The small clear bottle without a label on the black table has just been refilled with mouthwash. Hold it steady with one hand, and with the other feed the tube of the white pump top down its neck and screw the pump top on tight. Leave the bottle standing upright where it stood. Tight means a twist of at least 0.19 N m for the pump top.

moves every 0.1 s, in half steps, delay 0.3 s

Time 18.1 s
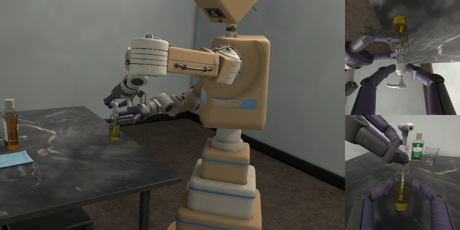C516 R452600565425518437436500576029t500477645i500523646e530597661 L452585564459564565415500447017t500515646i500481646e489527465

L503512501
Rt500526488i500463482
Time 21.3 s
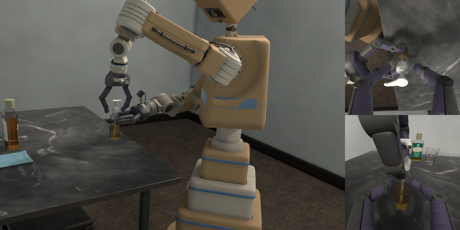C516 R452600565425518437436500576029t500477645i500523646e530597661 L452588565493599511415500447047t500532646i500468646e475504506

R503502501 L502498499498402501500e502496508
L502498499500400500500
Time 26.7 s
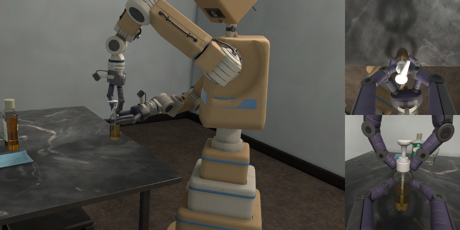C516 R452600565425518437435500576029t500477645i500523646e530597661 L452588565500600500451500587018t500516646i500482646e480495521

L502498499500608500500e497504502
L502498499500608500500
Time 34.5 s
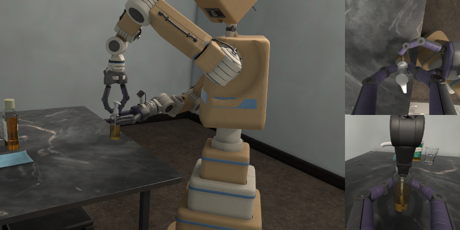C516 R452600565424518437436500577029t500476645i500522645e530597660 L452588565500600500577500564016t500517645i500483646e480495522

Ri500465484
L502498499
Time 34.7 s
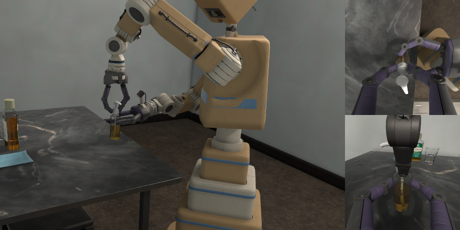C516 R452600565424518437436500577029t500476645i500522645e530597660 L452588565500600500583500556016t500516645i500484646e480495522

hold
Rt500521492i500473489 Lt500480491i500528486
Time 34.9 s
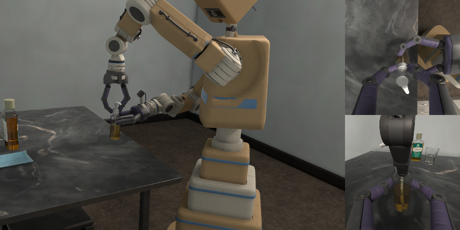C516 R452600565425518437436500577029t500476645i500522645e530597660 L452588565500600500585500552016t500516645i500484646e481494522

Rt500507498i500490498 Lt500493498i500510497
Rt500499500i500501500 Lt500501500i500499500
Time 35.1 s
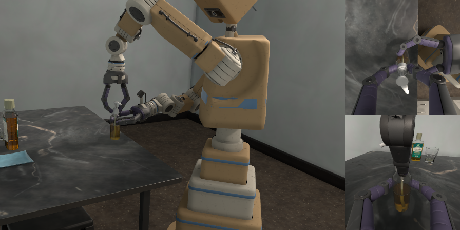C516 R452600565424518437436500577029t500476645i500522645e530597660 L452588565500600500585500552016t500516645i500484646e481495522

Rt500497500i500503500 Lt500503500i500497500
Rt500496499i500505500 Lt500505500i500495500
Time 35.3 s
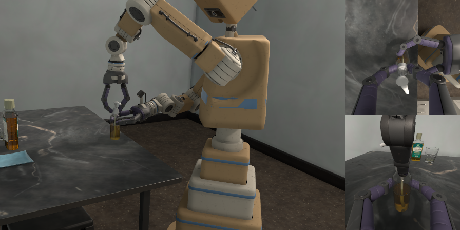C516 R452600565424518437436500577029t500476645i500522645e530597660 L452588565500600500585500552016t500516645i500484646e481495522

Rt500489500i500514501 Lt500516500i500484500
Rt500488500 Lt500517500
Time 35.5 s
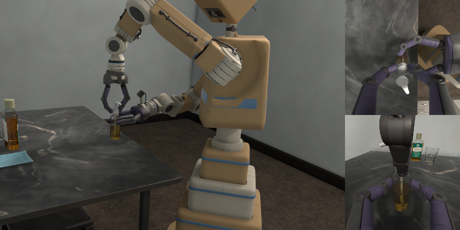C516 R452600565425518437436500577031t500474646i500522645e530597660 L452588565500600500585500552018t500517646i500483646e481494522

Rt500493501 Lt500511500i500489500
Lt500503500i500496500
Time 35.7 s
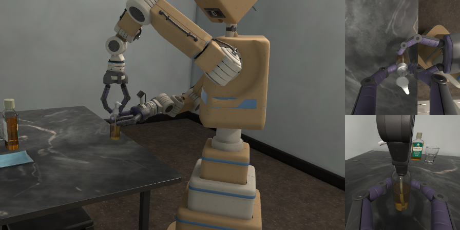C516 R452600565425519437436500577036t500471646i500524645e530597661 L452588565500600500586500552022t500520646i500481646e481494522

Rt500501500
R503496501
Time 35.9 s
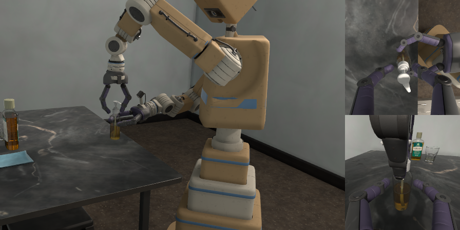C516 R452600565425519437436500577052t500464646i500533646e530597661 L452589565500600500586500552043t500531646i500471646e481494522

R508494507 L504498500504500503500
R517490514 L505498497507500505500
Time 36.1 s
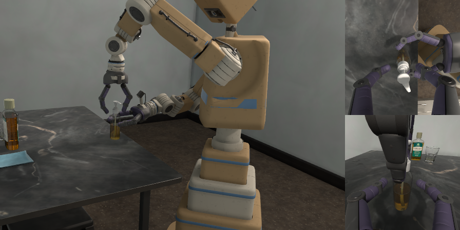C516 R452600565425519437436500576058t500462646i500536646e530597661 L452588565500600500586500552051t500535646i500467646e481494522

R531482524 L507498492514500508500
R545474535 L508498489518500513500
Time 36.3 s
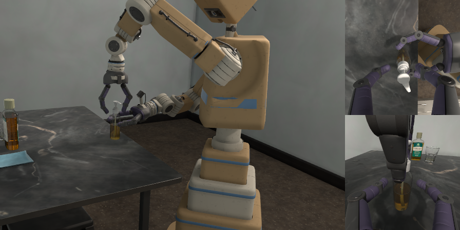C516 R452600565425519437436500576057t500462646i500537646e530597661 L452588565500600500586500552050t500534646i500467646e481494522

R558468546 L511498487525498516500
R562464550e528500555 L512498484528498517500
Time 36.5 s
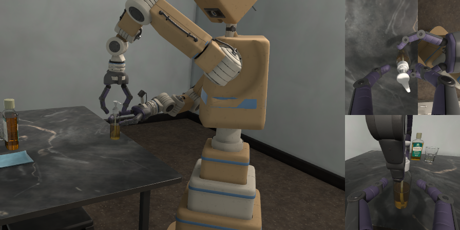C516 R454599567425519437436500576057t500462646i500537646e531597662 L452589565498600502586500552050t500534646i500467646e480494519

R559466549 L512498484531500519500
R547470540 L511500487531500519500
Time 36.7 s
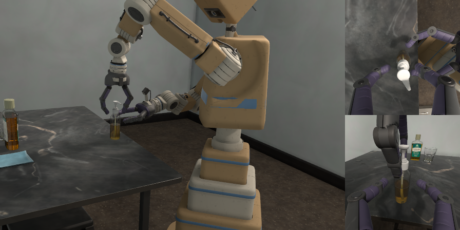C516 R458597571425519437436500576057t500462646i500537646e533598666 L452589564494599509586500552050t500534646i500467646e480494512

R534478529 L513500486533500518500e509548406
R524486519 L514500483530498517500e509566401
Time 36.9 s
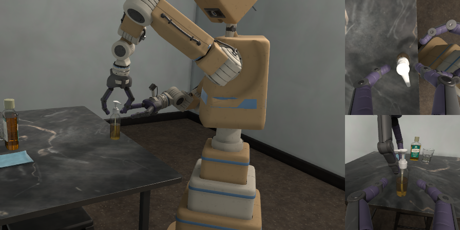C516 R465593576425519437436500576057t500462646i500537646e537598672 L453589562487597519585501553050t500534646i500467646e481495503

R512492509 L513500479529498518500e518566405
L517500477525500516500e528562411
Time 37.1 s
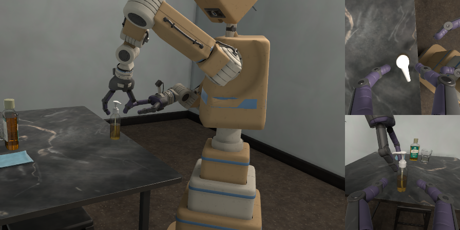C516 R470590580425519437435500576058t500462646i500537646e540598677 L454589561481593530585501553050t500534646i500467646e482497493

L522500474520500512500e533564420
L523498471514500508500e536552437
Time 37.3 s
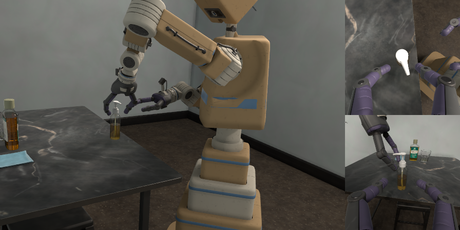C516 R472589583425519437436500576058t500462646i500537646e542599679 L455589560474588541585500553050t500534646i500467646e483504482

L518498474507500505500e531530457
L514498483
